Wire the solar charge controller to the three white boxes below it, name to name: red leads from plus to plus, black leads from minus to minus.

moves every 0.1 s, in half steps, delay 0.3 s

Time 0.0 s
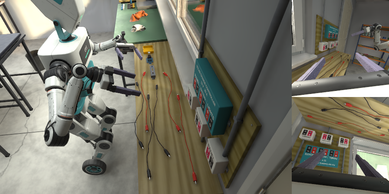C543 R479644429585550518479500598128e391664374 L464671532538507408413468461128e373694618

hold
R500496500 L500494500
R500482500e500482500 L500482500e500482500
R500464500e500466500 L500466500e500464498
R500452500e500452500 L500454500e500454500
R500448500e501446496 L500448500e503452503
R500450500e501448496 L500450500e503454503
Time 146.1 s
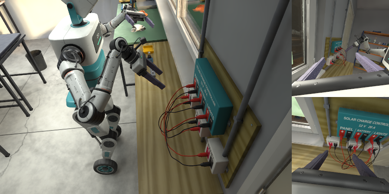C543 R509644435566575503504500400106e435637379 L487621547538507408413468462128e405661630

hold
hold
hold
hold
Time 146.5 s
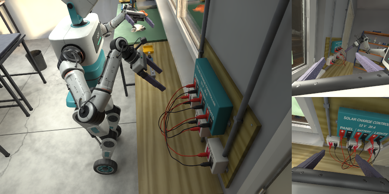C543 R509644435566575503504500400128e435637379 L487621547538507408413468462128e405661630

hold
hold
hold
hold
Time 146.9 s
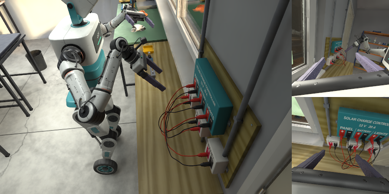C543 R509644435566575503504500400128e435637379 L487621547538507408413468462128e405661630

hold
hold
hold
hold
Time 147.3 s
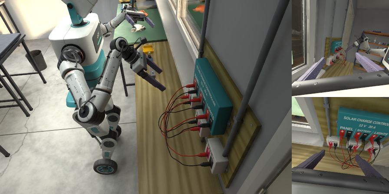C543 R509644435566575503504500400128e435637379 L487621547538507408413468462128e405661630

done
